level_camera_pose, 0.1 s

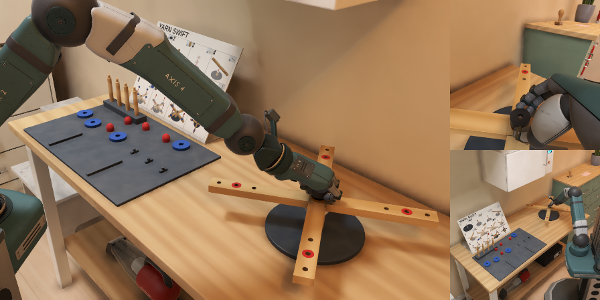R 205 542 789, 30 81 50, 86 0 -51, 23, tips 9 28 123, 24 66 126, 6 68 125. Base. Camera 655, 1 49 87, 100 -1 0
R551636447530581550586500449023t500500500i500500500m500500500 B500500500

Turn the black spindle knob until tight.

R551636447530581550586500449025t499498500i500502500m500502500
